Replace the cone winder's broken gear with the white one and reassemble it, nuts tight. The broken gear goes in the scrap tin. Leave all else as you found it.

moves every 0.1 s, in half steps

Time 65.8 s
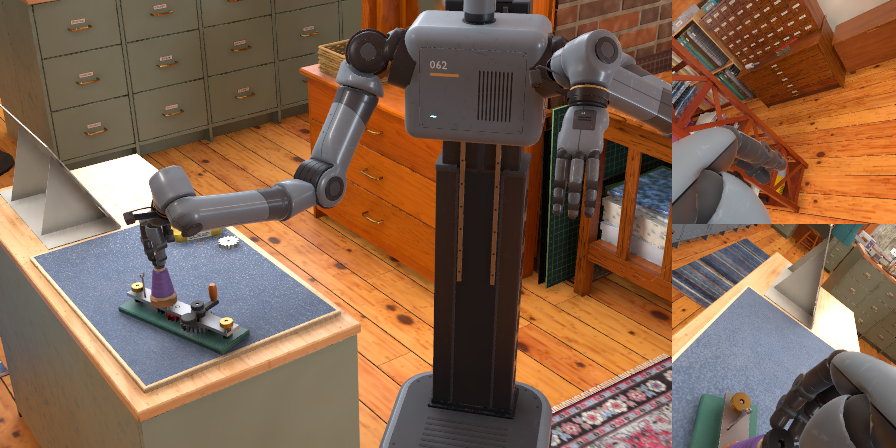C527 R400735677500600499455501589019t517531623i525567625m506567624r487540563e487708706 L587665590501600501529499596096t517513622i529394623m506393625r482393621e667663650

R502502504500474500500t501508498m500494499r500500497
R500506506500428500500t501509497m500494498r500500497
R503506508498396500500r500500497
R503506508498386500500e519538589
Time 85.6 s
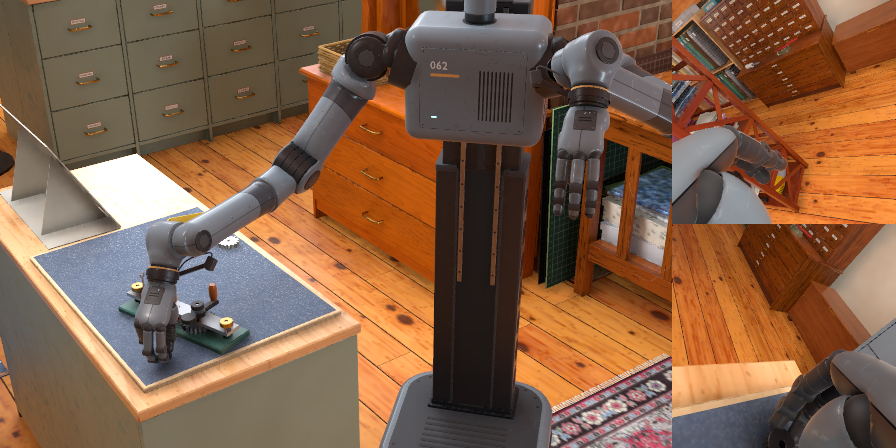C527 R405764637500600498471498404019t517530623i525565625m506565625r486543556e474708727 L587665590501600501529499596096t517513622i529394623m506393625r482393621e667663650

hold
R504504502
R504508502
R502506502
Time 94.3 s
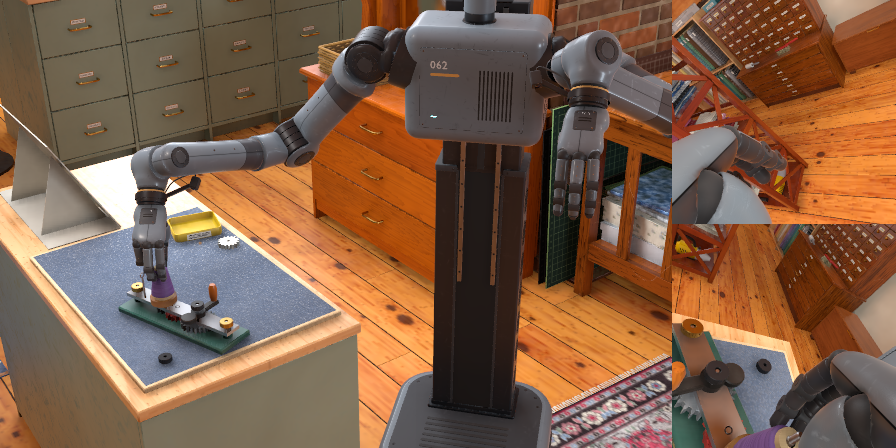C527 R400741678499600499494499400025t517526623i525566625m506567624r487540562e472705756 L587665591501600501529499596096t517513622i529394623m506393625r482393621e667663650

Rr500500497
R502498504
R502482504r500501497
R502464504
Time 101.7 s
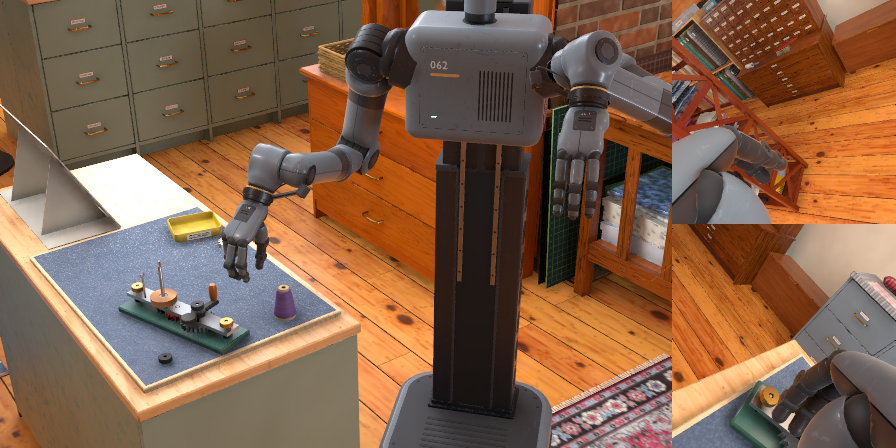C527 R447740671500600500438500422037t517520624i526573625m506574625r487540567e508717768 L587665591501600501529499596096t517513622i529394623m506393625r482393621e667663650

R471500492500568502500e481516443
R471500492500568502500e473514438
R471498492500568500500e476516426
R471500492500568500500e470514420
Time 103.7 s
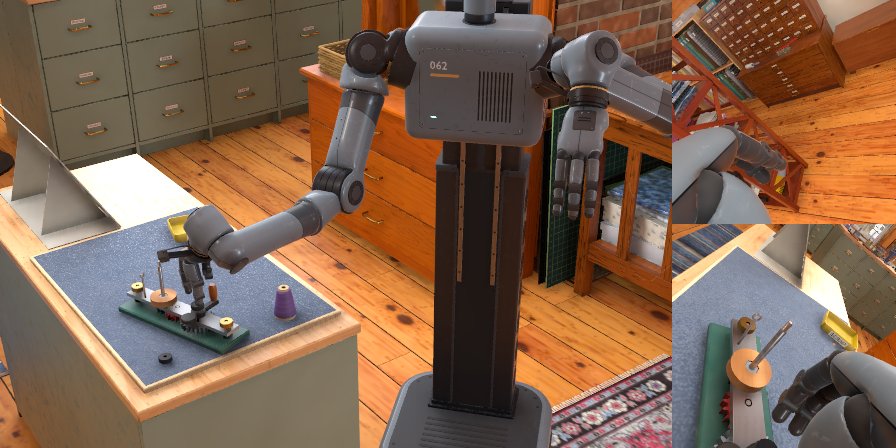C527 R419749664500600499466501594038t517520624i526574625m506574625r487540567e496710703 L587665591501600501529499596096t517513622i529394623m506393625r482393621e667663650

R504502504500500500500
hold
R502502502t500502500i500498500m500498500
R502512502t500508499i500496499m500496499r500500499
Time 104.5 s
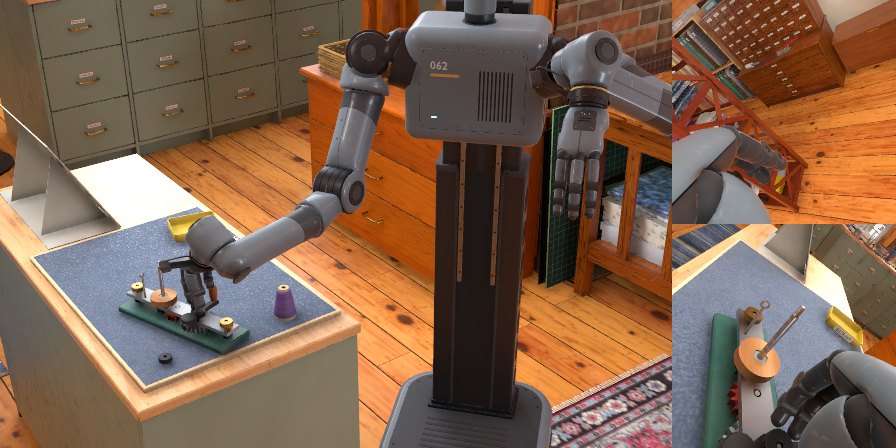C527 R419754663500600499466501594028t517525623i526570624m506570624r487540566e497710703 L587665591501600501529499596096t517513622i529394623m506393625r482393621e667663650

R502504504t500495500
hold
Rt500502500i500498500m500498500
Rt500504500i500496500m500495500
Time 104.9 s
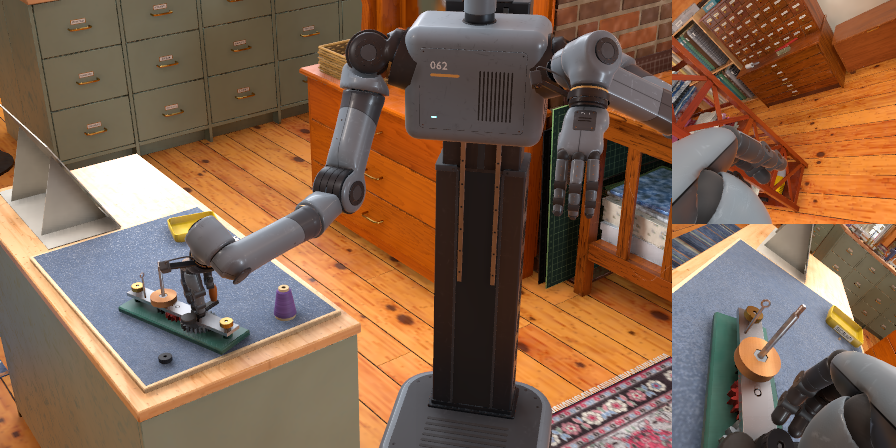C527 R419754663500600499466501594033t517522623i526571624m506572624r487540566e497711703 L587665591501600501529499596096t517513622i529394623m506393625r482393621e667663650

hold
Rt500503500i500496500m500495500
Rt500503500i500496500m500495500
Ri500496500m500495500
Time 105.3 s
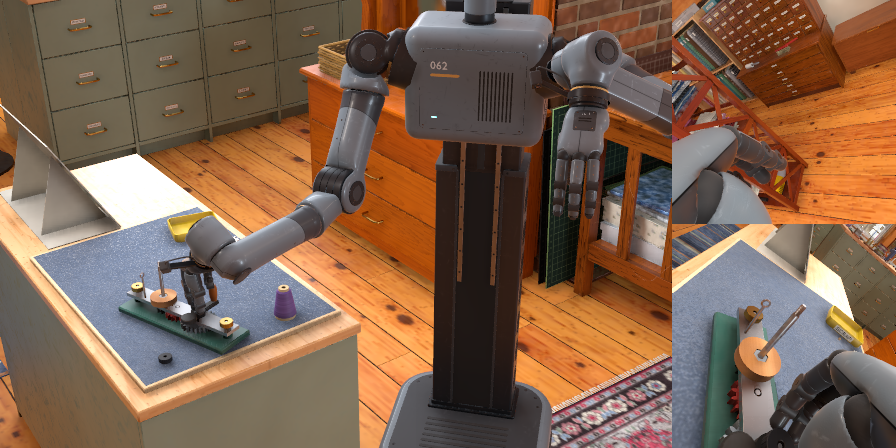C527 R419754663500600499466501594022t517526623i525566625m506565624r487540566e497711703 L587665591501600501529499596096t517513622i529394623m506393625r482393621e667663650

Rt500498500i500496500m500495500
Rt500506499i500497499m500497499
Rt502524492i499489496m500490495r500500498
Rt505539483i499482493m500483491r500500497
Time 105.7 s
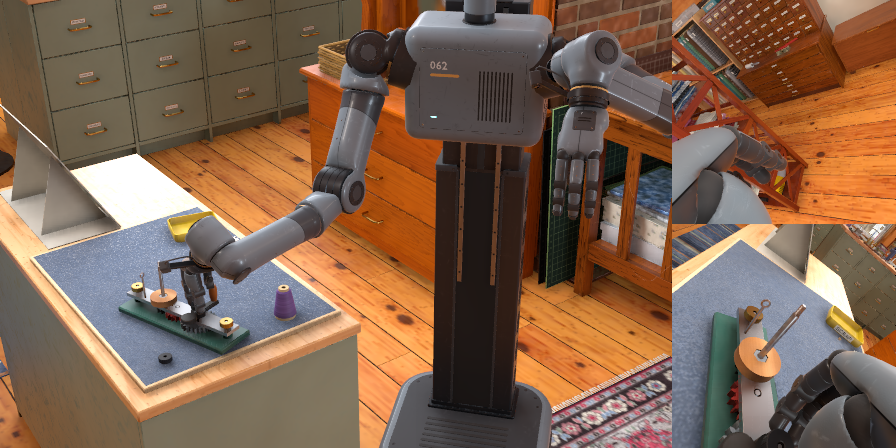C527 R419754663500600499466501594018t517528623i525564624m506562624r487540565e497711703 L587665591501600501529499596096t517513622i529394623m506393625r482393621e667663650

Rt505538483
Rt505539482i498480492m500482491r500500497
Rt505541479i498478491m500480490r500500497
hold
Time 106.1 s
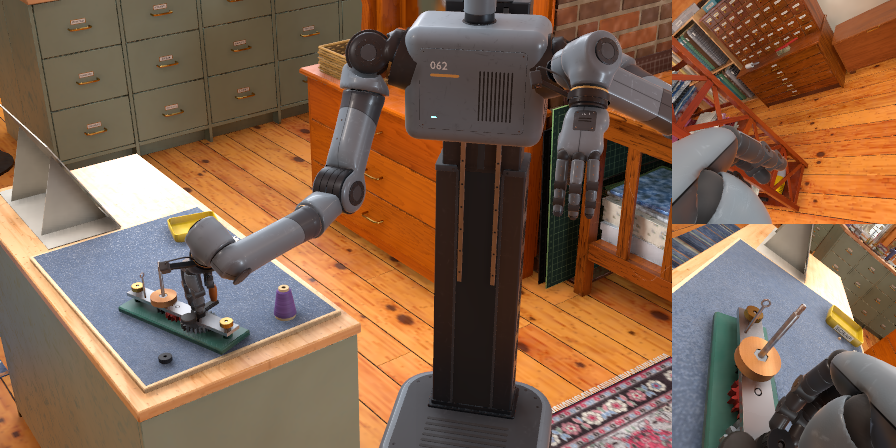C527 R419754663500600499466501594017t517529623i525564624m506562624r487540562e497711703 L587665591501600501529499596096t517513622i529394623m506393625r482393621e667663650

Rr500500497
R502500504500498500500
R502500504500490500500
R502500504500480500500r500501498
R502500504498474500500
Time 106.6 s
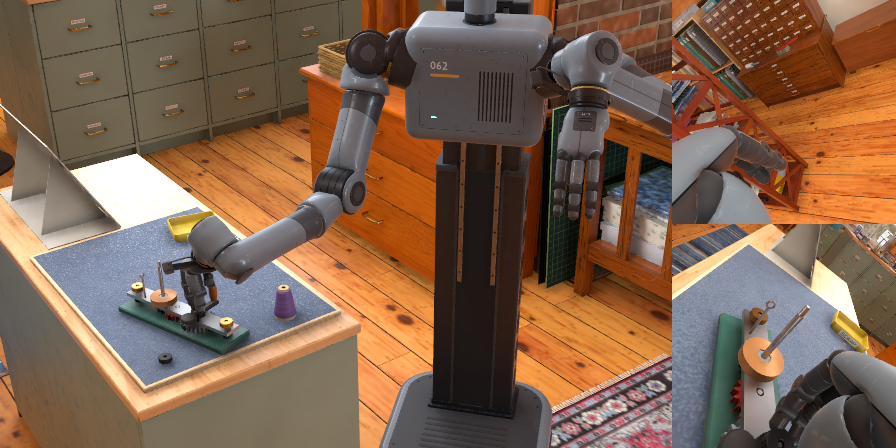C527 R420754663500600499459500591017t517529623i525564624m506561624r487541559e498712705 L587665590501600501529499596096t517513622i529394623m506393625r482393621e667663650

R500500502498468500500
R500500502500462500500i498477491m500482491r500501499
R500500502500458500500
R500500502500454500500
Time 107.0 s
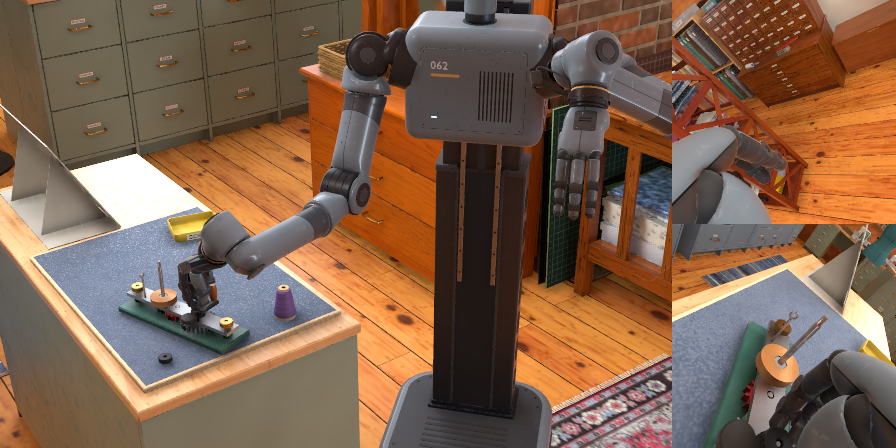C527 R420754664500600499440500580016t519529623i525564624m506559623r487542557e500716712 L588665591501600501529499596096t517513622i529394623m506393625r482393621e667663650

R498500500498450500500
R496500500498444500500e486510545
R496500500498438500500e463508569
R498500500498434500500e458504574
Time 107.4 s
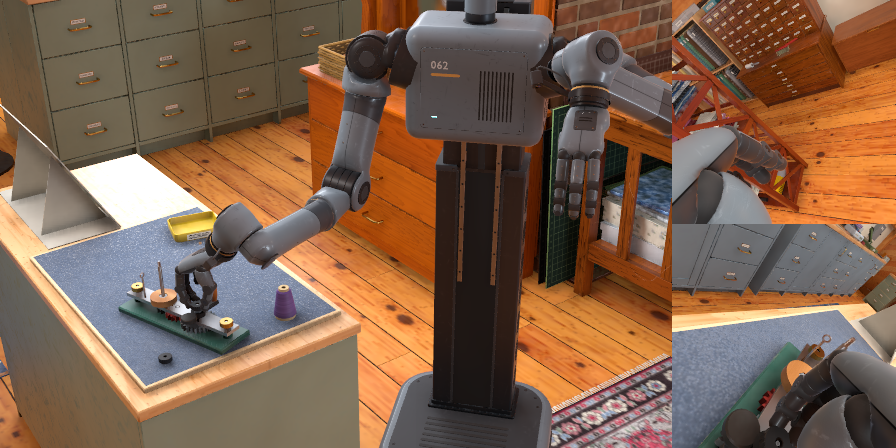C527 R420754664500600499411500546016t520530623i525565625m506559623r487542557e499719726 L588665591501600501529499596096t517513622i529394623m506393625r482393621e667663650

R498500500498434500500
R500500502500434500500
R500500502500436500500
R500502502498436500500e471490544
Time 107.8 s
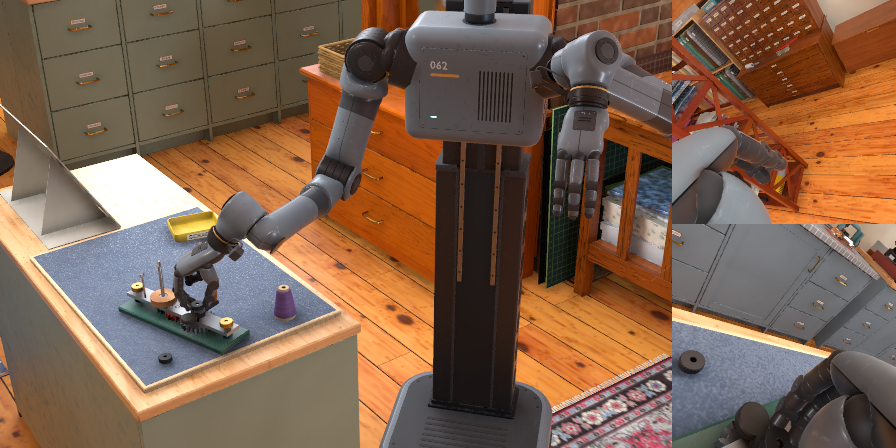C527 R419754664499600500400499498016t516530622i525564625m506560624r487542557e496720742 L587665591501600501529499596096t517513622i529394623m506393625r482393621e667663650

R500500502498436498500
R500500502500436498500
R502502502498442500500t504537483i498478491m500485492r500501499
R502500502498464500500t505540480i498476490m500483491
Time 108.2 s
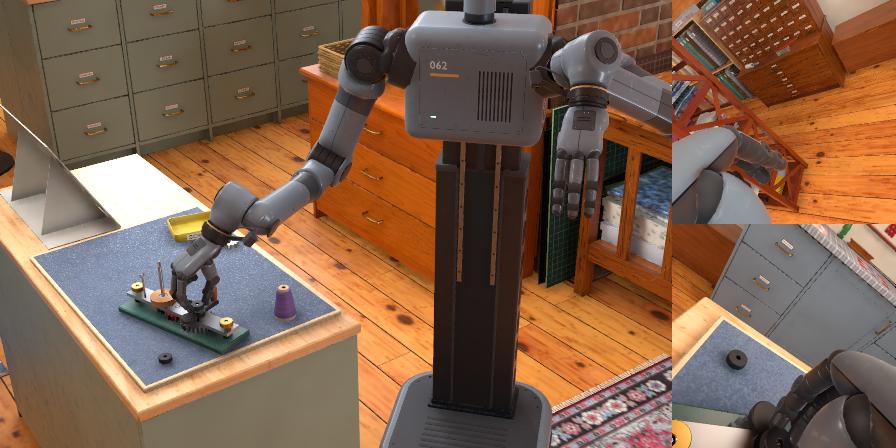C527 R419753663499600499412499452016t516530622i525564625m506560624r487542557e491716755 L587665591501600501529499596096t517513622i529394623m506393625r482393621e667663650

hold
Rt506538482i498477491m500483491
Rt506532487i498481493m500487494
Rt506529489i499483494m500488494
hold
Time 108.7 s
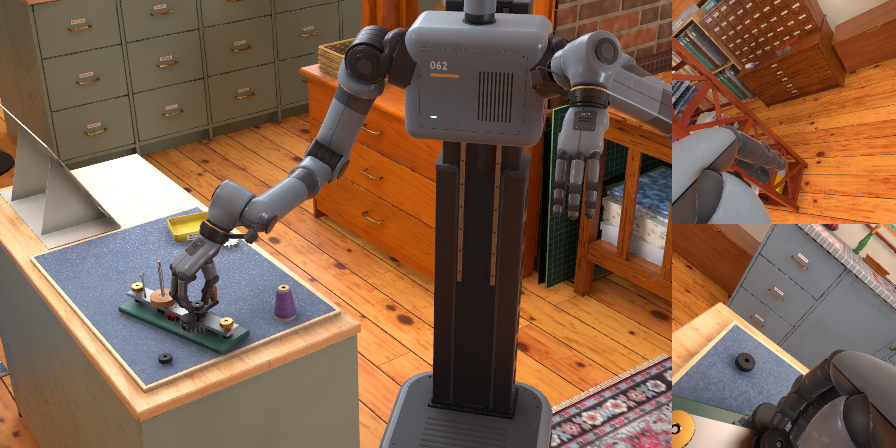C527 R419753663499600499415499448016t515529623i525564624m506561624r486543556e490716756 L587665591501600501529499596096t517513622i529394623m506393625r482393621e667663650

Rt502516495i499491497m500494497
Rt499500500i500499500m500499500
Rt499499500i500501500m500501500
Rt500499500i500501500m500501500
Rt500499499i500502499m500502499
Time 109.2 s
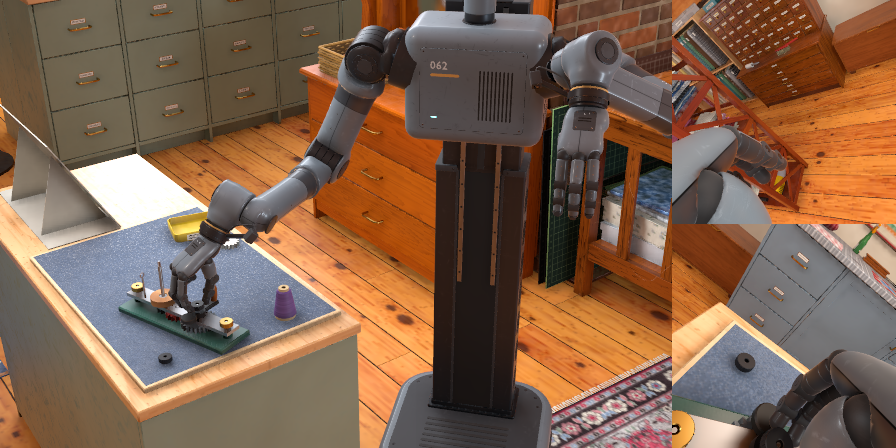C527 R419753663499600499415499448021t514527623i525566625m506563624r486543556e490716756 L587665591501600501529499596096t517513622i529394623m506393625r482393621e667663650

Rt500498500i500502500m500502500
Rt501496500i500505500m500506500r500499504
Rt502497500m500506500r500497506
R502502502500526500500t502499500i500501500m500504500r500498507
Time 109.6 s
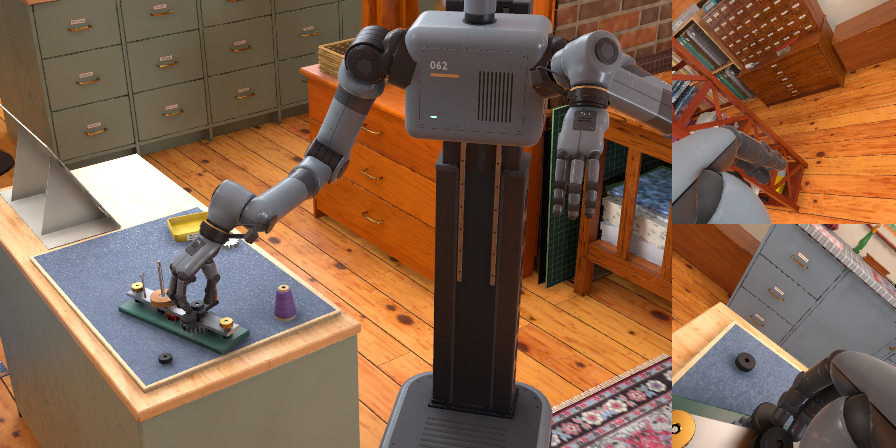C527 R419753663499600499413499450029t516524623i526571625m506569624r487541561e490716756 L587665591501600501529499596096t517513622i529394623m506393625r482393621e667663650

R502502500500572500500t501501501r500499506e519520416
R504502498500604500500i500498500r500500504
R504500498500616500500r500500503
R502500498502618500500
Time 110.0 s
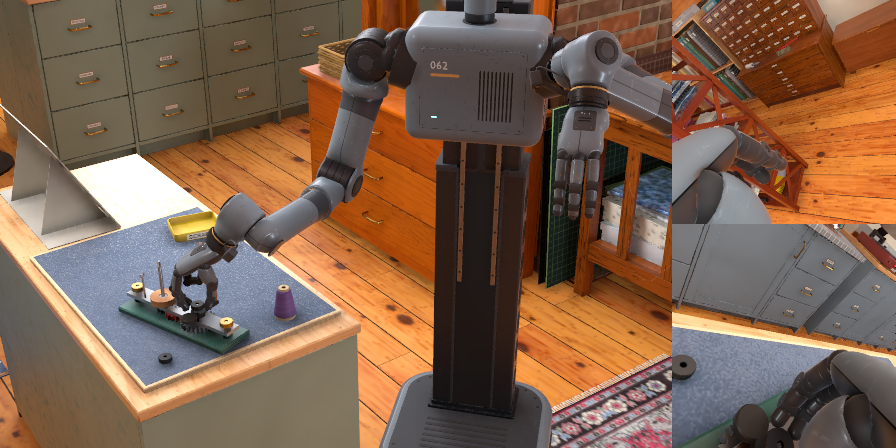C527 R419754663500600498403501525028t516525624i526569625m506569624r487541566e497720737 L587665591501600501529499596096t517513622i529394623m506393625r482393621e667663650

R502500500502616500500e489474356
R502498502502616502500
R500498502502618502500
R504498502502590500500
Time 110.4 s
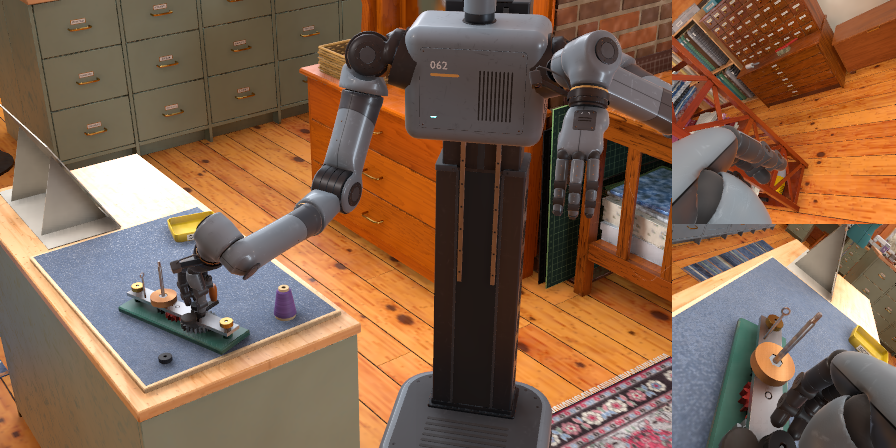C527 R419754663500600498456502590028t516525624i526569625m506569624r487541566e495714711 L587665591501600501529499596096t517513622i529394623m506393625r482393621e667663650

R506498502502542500500t501500500
hold
hold
hold
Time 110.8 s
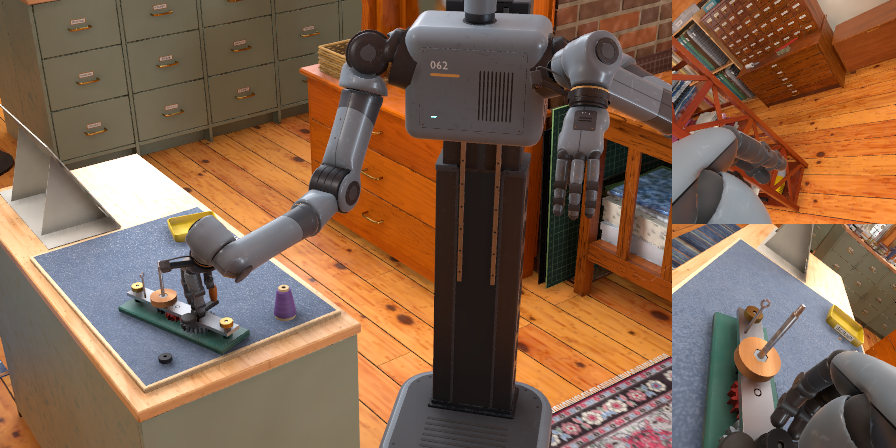C527 R419754663500600499466501594028t517525624i526569625m506569624r487541566e494711706 L587665591501600501529499596096t517513622i529394623m506393625r482393621e667663650

hold
hold
R500502502
hold
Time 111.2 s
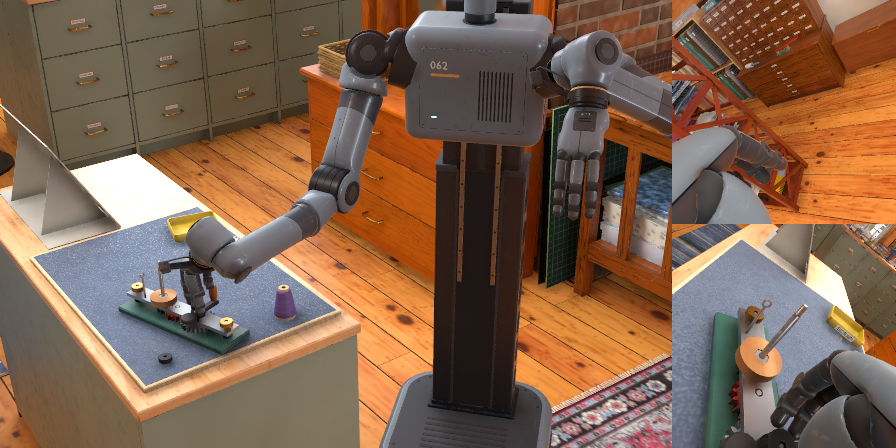C527 R419754663500600499466501594028t517525624i526569625m506569624r487541566e494711706 L587665591501600501529499596096t517513622i529394623m506393625r482393621e667663650

R500500502
hold
hold
Rt500503500i500497500m500498501
Rt500505500i500495500m500496501
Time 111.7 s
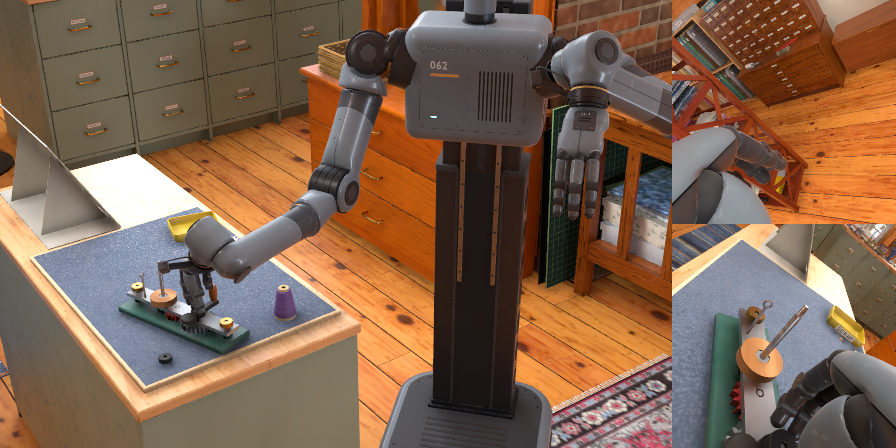C527 R419754663500600499466501594026t517526624i525568625m506568625r487541566e494711706 L587665591501600501529499596096t517513622i529394623m506393625r482393621e667663650

Rm500495500
Rt500503499i500499500m500499499
R502500504500492500500t500507498i500499499m500498498r500500499
R504500504500452500500t501512497i500496499m500496498r500500497
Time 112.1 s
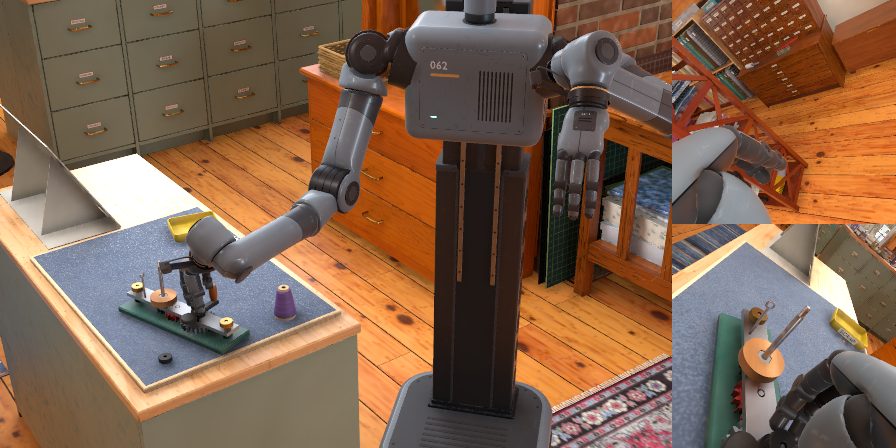C527 R419754663500600499459501591021t517528623i525565624m506566624r487541566e494711706 L587665590501600501529499596096t517513622i529394623m506393625r482393621e667663650

R504500504500408500500t501513496i500495498
R504498504500388500500i500495499m500495499r500500497e498534600
R504500506498384500500t500512497i500494499m500494499r500500497
R502500506498382500500m500494498e479510612
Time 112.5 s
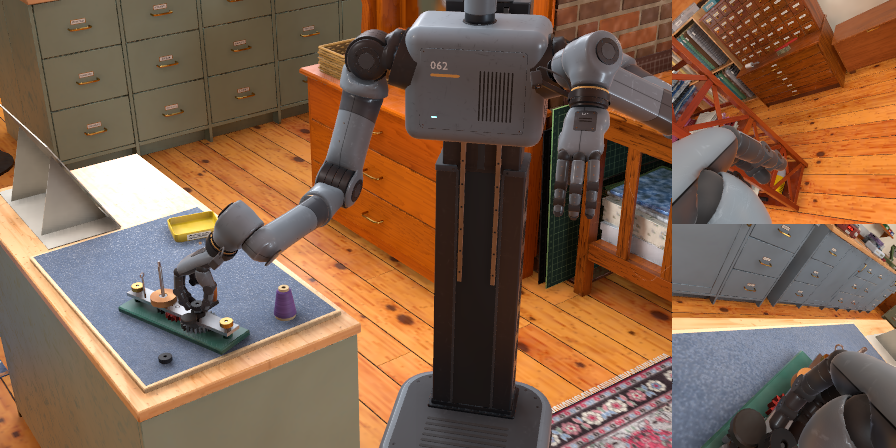C527 R419754663500600499405500530019t518530623i525565624m506565624r487541562e496719729 L588665591501600501529499596096t517513622i529394623m506393625r482393621e667663650

R502500506498384500500r500500497
R502500506500384500500
R502500506498390500500r500500497e448472582
R502500506498432500500
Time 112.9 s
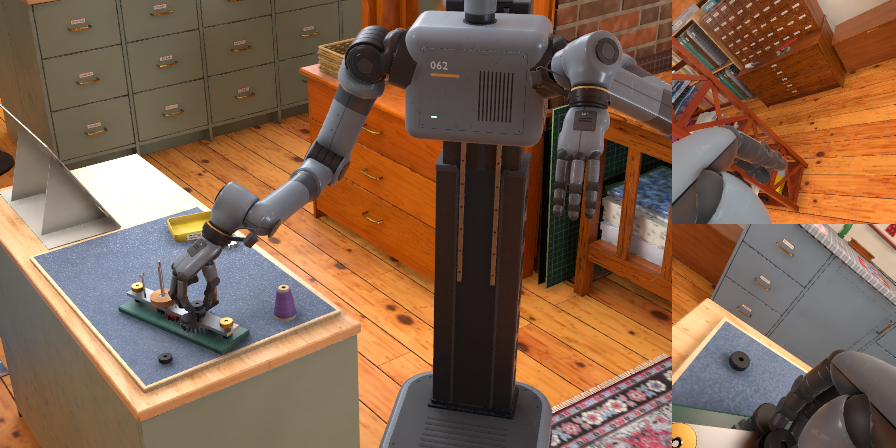C527 R420753663500600500410500457019t518529623i525564625m506565624r487541559e490716754 L587665591501600501529499596096t517513622i529394623m506393625r482393621e667663650

R500500506498476500500t500509498i500496499m500496499
Rt500503499i500498499m500498499r500500501
R500500504500508500500t500499500i500501500m500501500
R500500504500550500500t500498500i500501500m500501500
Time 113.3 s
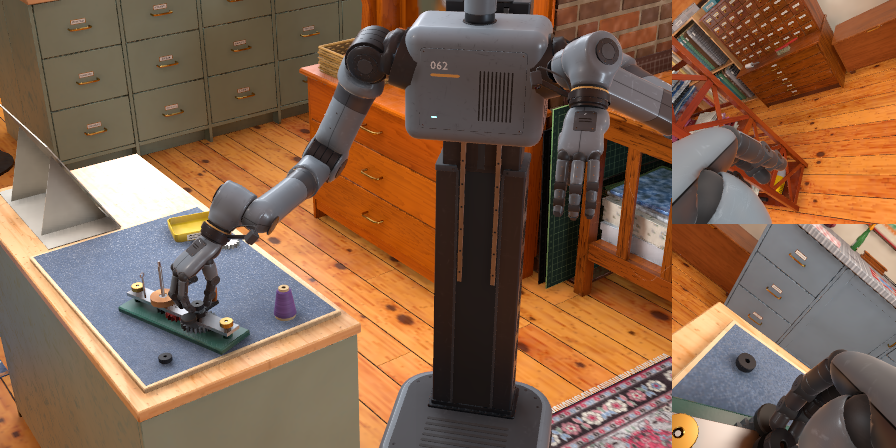C527 R420753663500600499411499454021t518528624i525566625m506566624r487541559e489715756 L587665590501600501529499596096t517513622i529394623m506393625r482393621e667663650

R498502504500594500500t500498500i500502500m500502500
R500502500500612500500t500498500i500502500m500503500
R504500498500616500500m500502500e511500361
R504500498502616500500
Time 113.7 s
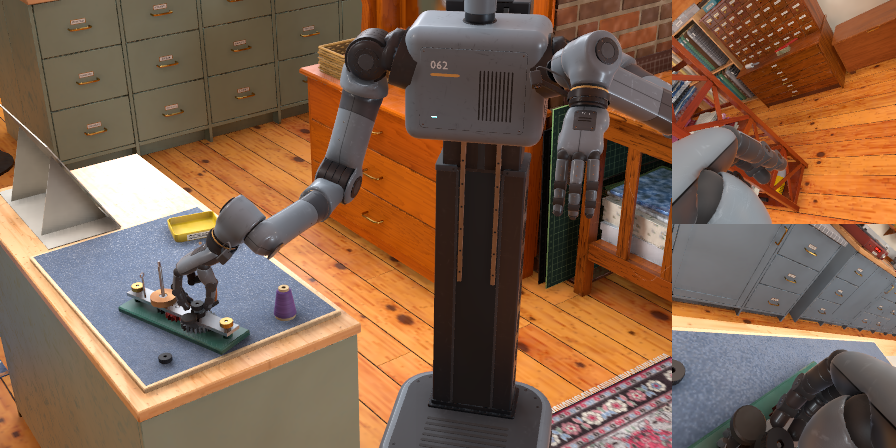C527 R419754663500600498407501536026t518525624i525568625m506568624r487541559e496720735 L587665590501600501529499596096t517513622i529394623m506393625r482393621e667663650

R500500500502616500500t499504500i500497500m500498500r500500507
R500500500502618500500t499503500i500498500m500499500
R504498500502608500500t500507498i500497499m500498499r500500505
R504498502502566502500t501512497i500496499m500497499r500500498
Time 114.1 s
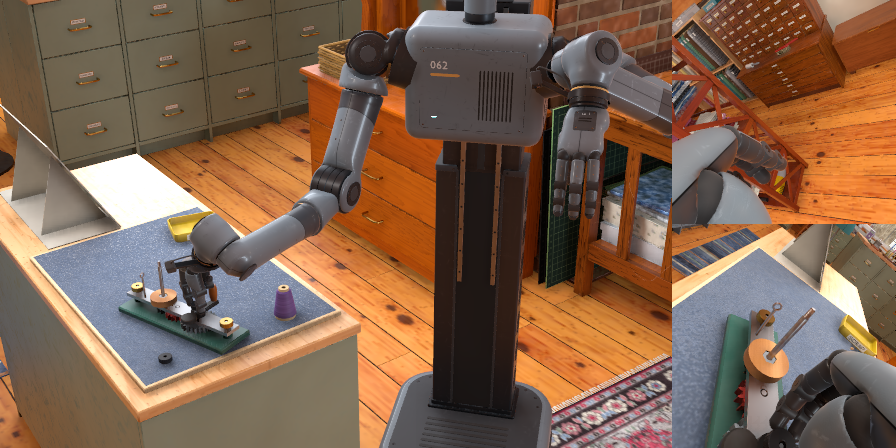C527 R419754663500600498457502590023t516527624i525566625m506567624r487541566e495712709 L587665591501600501529499596096t517513622i529394623m506393625r482393621e667663650

R502498504502522500500t502513496i500495498m500496498
R502498506i500494498m500496499
R502500506500492500500m500496499r500500497
R502500504500452502500e496514530
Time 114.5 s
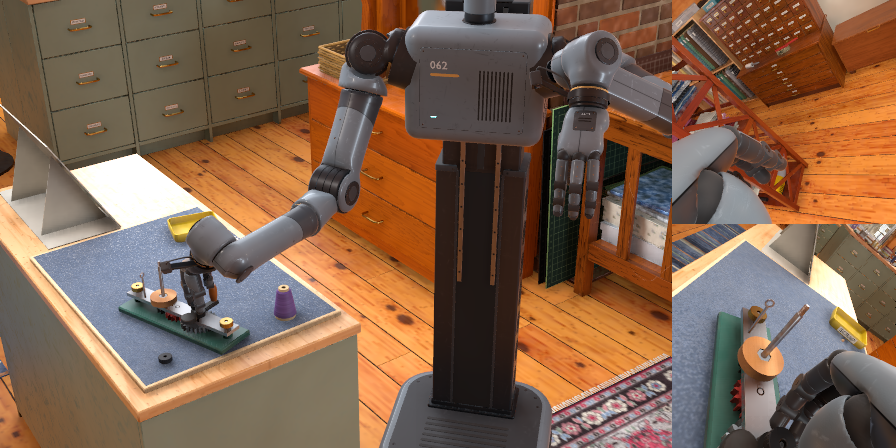C527 R419754663500600499459501591019t517530623i525565624m506565623r487540562e494711707 L587665590501600501529499596096t517513622i529394623m506393625r482393621e667663650

R502498504500408500500r500500497
R502498506500388500500t501510498r500500497
R500500506498382500500
R500500504498380500500e485512608
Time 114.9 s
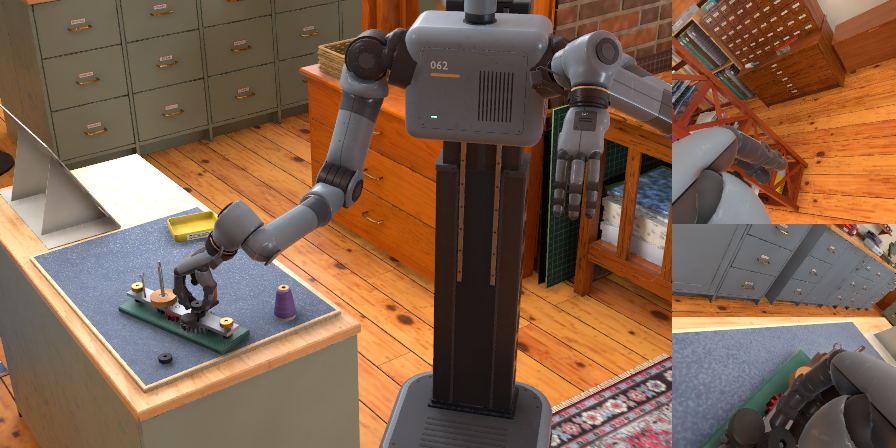C527 R420754663500600499405501531019t518529623i525565624m506565623r487540558e497719729 L588665591501600501529499596096t517513622i529394623m506393625r482393621e667663650

R502500504498382502500t500511497r500501499
R502500504498382502500
R500500504498388500500
R500500504498430500500r500501499e455476544
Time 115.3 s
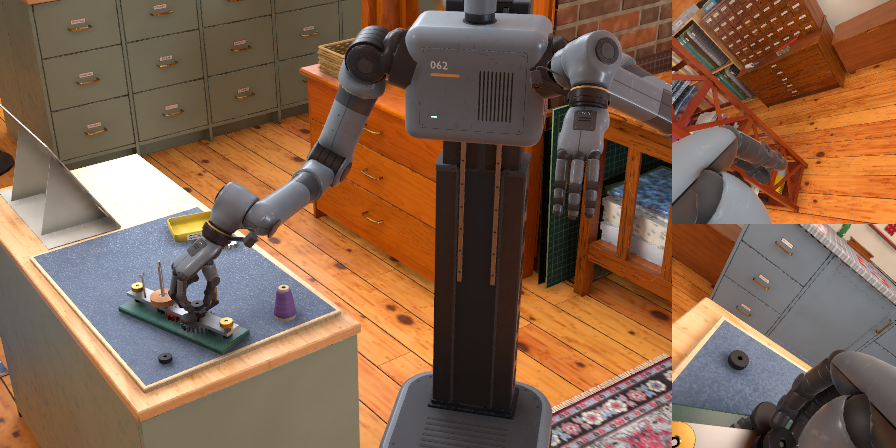C527 R420753663500600499412499452019t517530623i525565624m506565623r487541558e491717753 L587665591501600501529499596096t517513622i529394623m506393625r482393621e667663650

R500500504498474500500t500508498i500496499m500498499
Rt500503500i500498500m500499500
R500500502500508500500t500499500i500501500m500501500r500499501
R500500502500550500500t500499500i500501500
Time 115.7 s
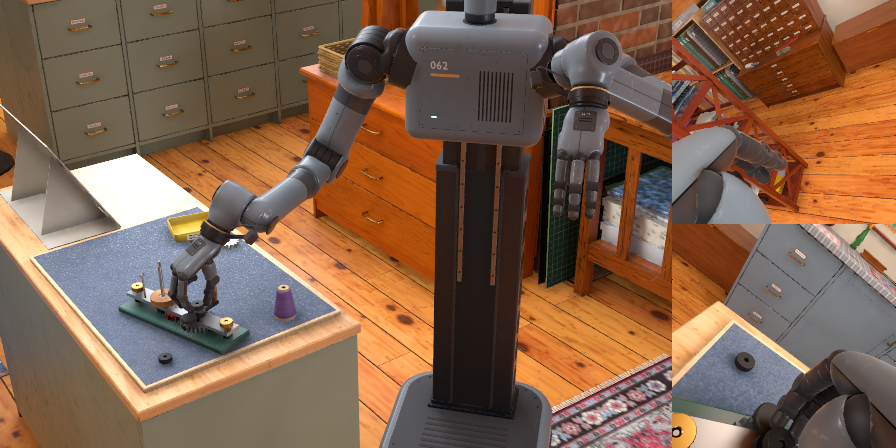C527 R420753663500600499411500455021t518528624i525566624m506565624r487542557e489716756 L587665591501600501529499596096t517513622i529394623m506393625r482393621e667663650

R500502502500592500500t500499500i500502500m500502500
R502502500500612500500m500501500
R504500496500616502500e513500361
R502500496502616502500t501501499i500499500
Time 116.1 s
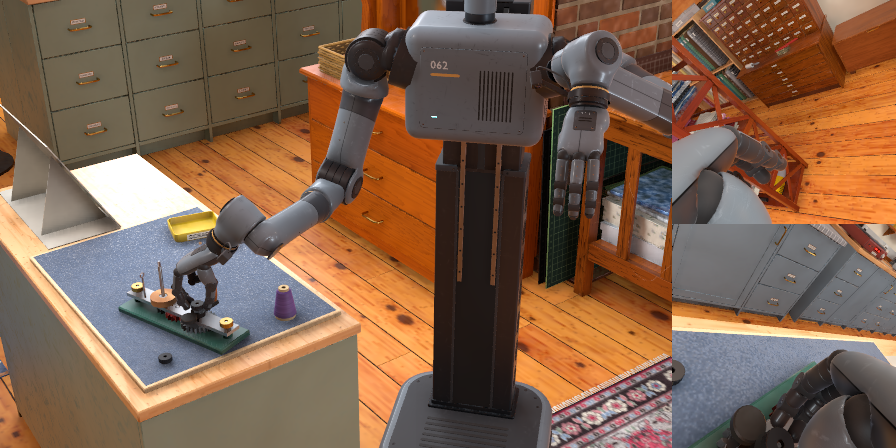C527 R419754663500600498407500536025t517526624i525568624m506567624r487541558e497720734 L587665590501600501529499596096t517513622i529394623m506393625r482393621e667663650

R500500500502616500500t500501500m500499501r500499509
R502500502502616500500i500496500m500497501
R502498502502606500500t500504499i500501500m500501500r500500507
R504498500502566500500t501508498i500499500m500499499r500501500
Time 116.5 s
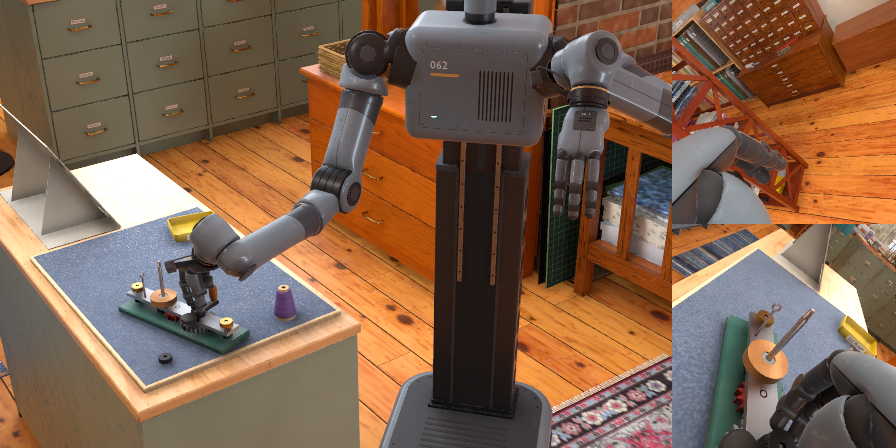C527 R419754663500600498462502592023t517527623i525566624m506566624r487540566e495712709 L587665590501600501529499596096t517513622i529394623m506393625r482393621e667663650

R504500502t501512497i500498499m500498498r500500497
R502500504500504500500t501512497i500495499m500495498r500500497
R502500506500492500500r500500497
R500500504500452500500r500500497e496514530
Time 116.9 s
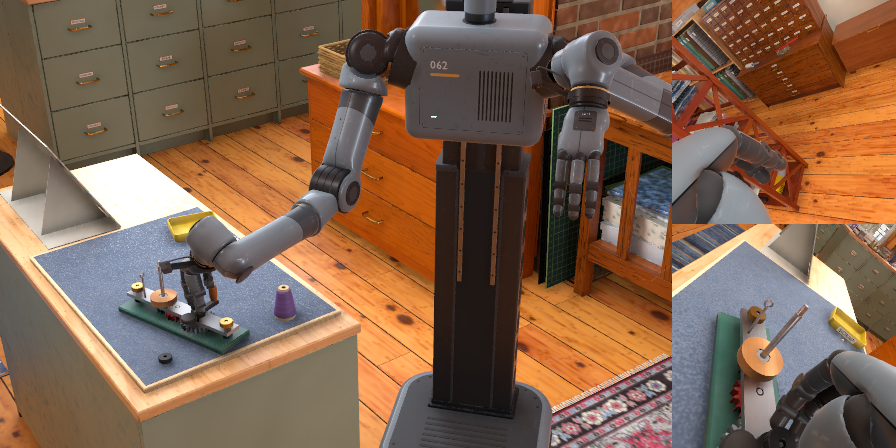C527 R419754663500600499460501591019t517529623i525566624m506565623r487541562e495711706 L587665590501600501529499596096t517513622i529394623m506393625r482393621e667663650

R500500504500408500500i500495499
R502500506498386500500r500500497
R502500506498382500500m500496499
R500500504500382500500e484512606
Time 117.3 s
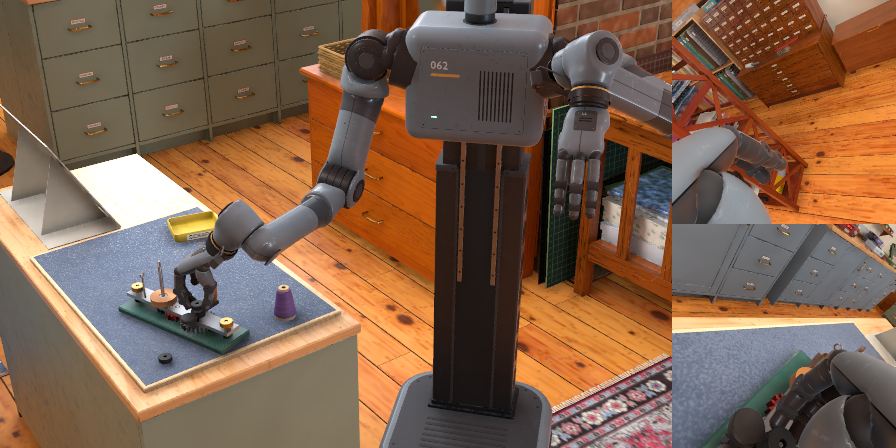C527 R420754663500600499405500531019t517529623i525565624m506565623r487541559e497719728 L588665591501600501529499596096t517513622i529394623m506393625r482393621e667663650

R500500504500382502500r500501498
R502500506498382500500
R500500506498392500500e450474582
R500500504498430500500r500501499
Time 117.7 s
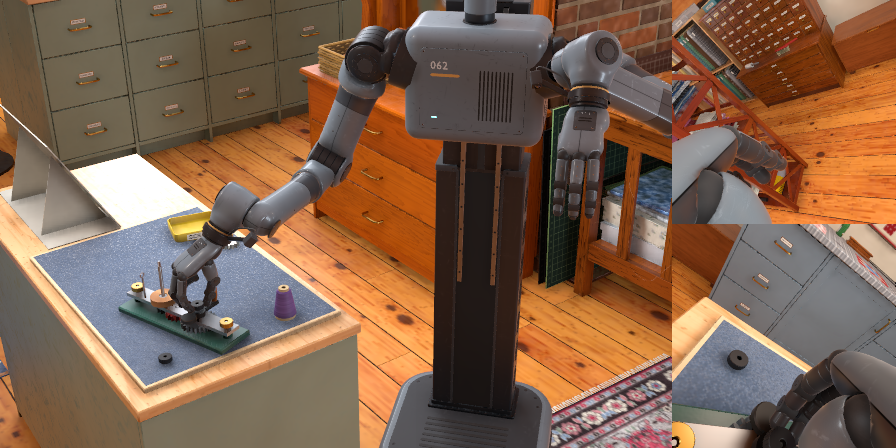C527 R420753663499600500412499452019t518530623i525566624m506565624r487541558e491717753 L587665591501600501529499596096t517513622i529394623m506393625r482393621e667663650

R500500504498474500500t500508498i500496499m500497499
Rt500503500i500499500m500499500
R500500502498508500500t500499500i500501500m500501500r500499501
R500502502498548500500t500499500m500502500
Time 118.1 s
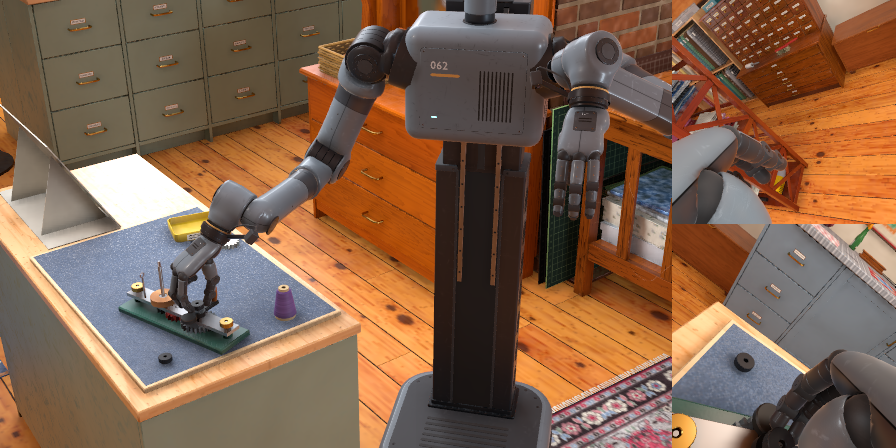C527 R420753663500600499411499455022t518528623i525567624m506565624r487542558e490716755 L587665591501600501529499596096t517513622i529394623m506393625r482393621e667663650

R500502502500592500500t500499500i500502500
R502500500500612500500e524516370
R504500496500616500500
R502500498502616500500t500501499
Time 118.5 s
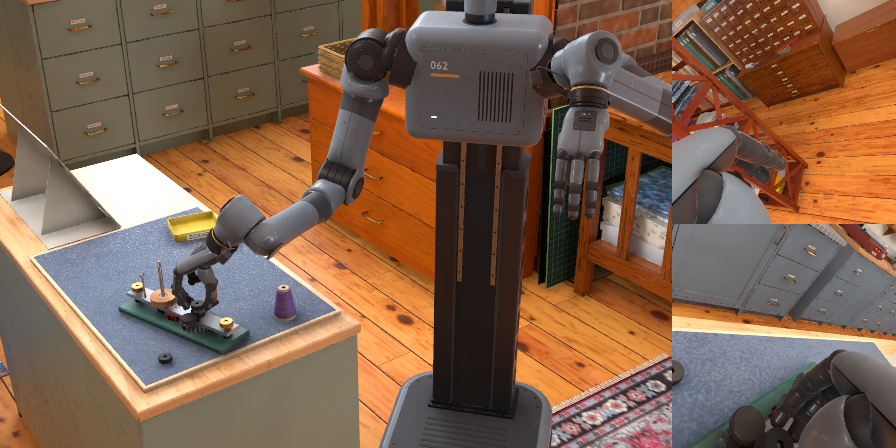C527 R419754663500600498407501536025t517526624i525568625m506567624r487541558e497720734 L587665590501600501529499596096t517513622i529394623m506393625r482393621e667663650

R502500498502616500500
R502500500502616500500t500502499
R502498502502608500500
R504498502502566500500
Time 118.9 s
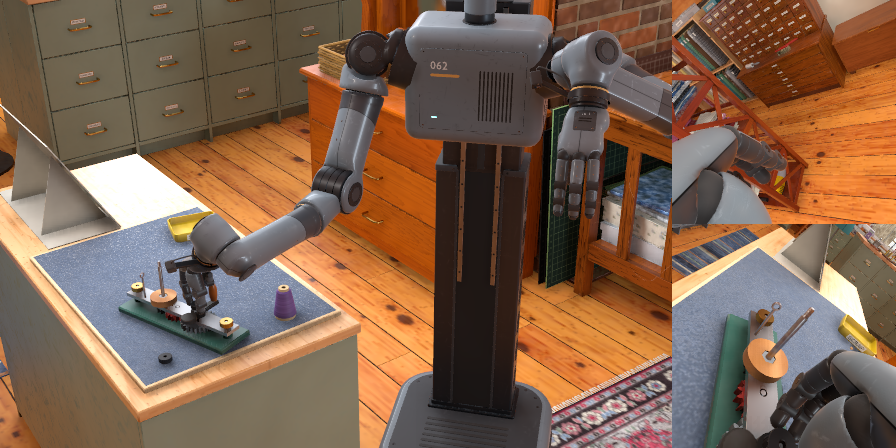C527 R419754663500600498462502593024t517527623i525568625m506567624r487541558e496713708 L587665590501600501529499596096t517513622i529394623m506393625r482393621e667663650

R504498502502522500500t501502500
R502500504
hold
hold
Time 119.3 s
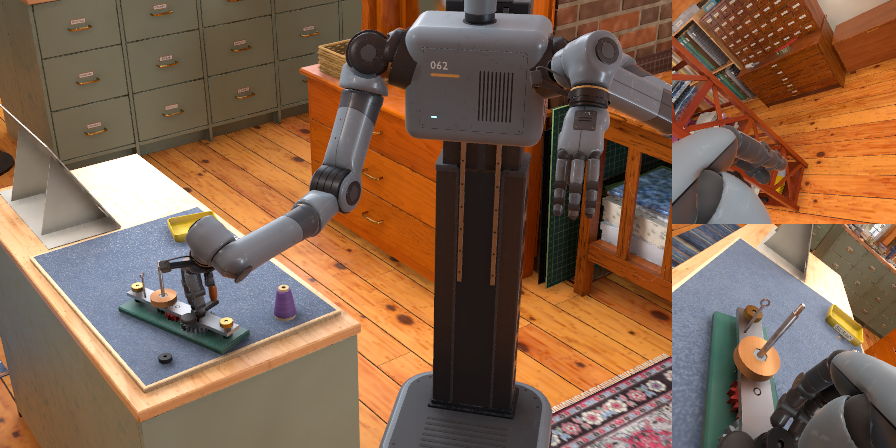C527 R420754663500600499466501594024t518527623i525568625m506567624r487541558e495711705 L588665591501600501529499596096t517513622i529394623m506393625r482393621e667663650

hold
Rt499499501i500498500m500500501r500499509
Rt499502500m500499500r500499508
Rt500507498i500496499m500497499r500500504
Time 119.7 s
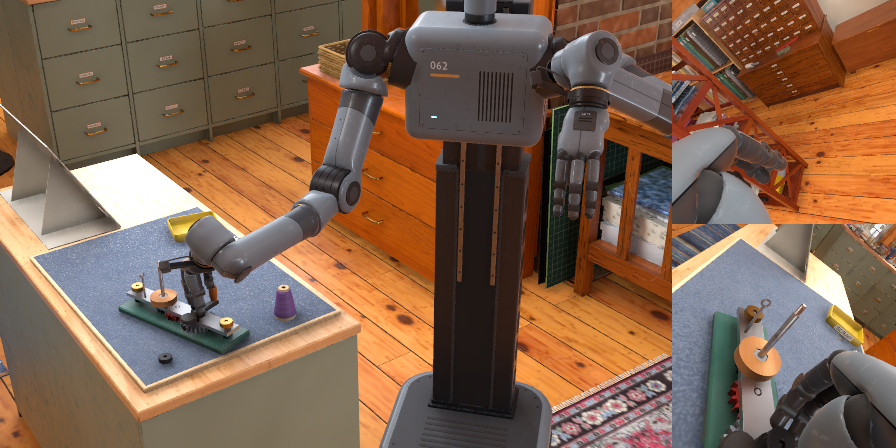C527 R419754663500600499466501594023t517527623i525567625m506566624r487540565e495711705 L587665591501600501529499596096t517513622i529394623m506393625r482393621e667663650

Rt501513497i500494499m500494498r500500497
R500500502500474500500r500500497e491500509
R500500502500428502500r500500497
R500498504498396502500i500494499m500495499r500500497
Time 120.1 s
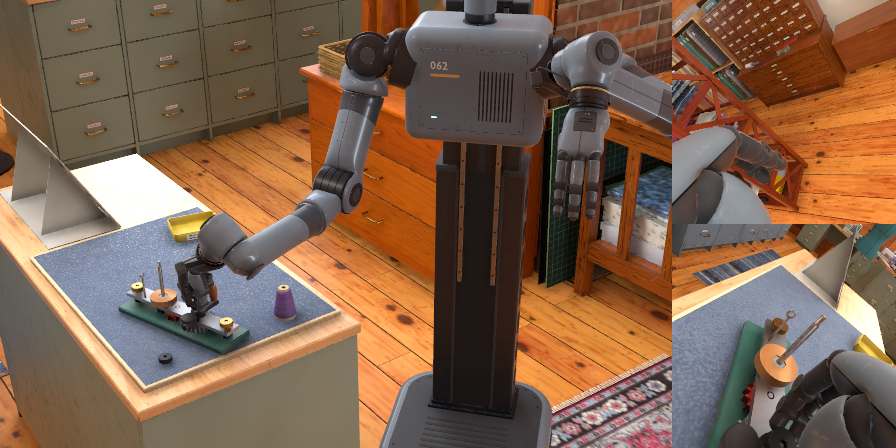C527 R419754663499600499435500576019t517529623i525565625m506565624r487540562e496714712 L588665590501600501529499596096t517513622i529394623m506393625r482393621e667663650

R500498506498384500500t501511497e492528607
R500500504500382500500r500500497
R500502504500384500500e474504606
R502500504498384500500t500513497i500494498r500501498
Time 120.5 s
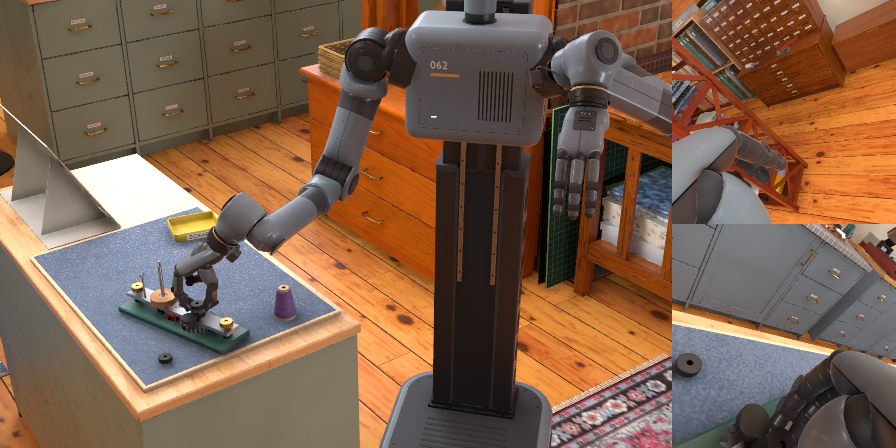C527 R420754663500600500400500509019t518529623i525565625m506563624r487540559e495719739 L587665591501600501529499596096t517513622i529394623m506393625r482393621e667663650

R502500504498382500500
R500500504498408500500
R500500504498456500500t500512497m500495498r500501499
Rt500506498i500497499m500497499
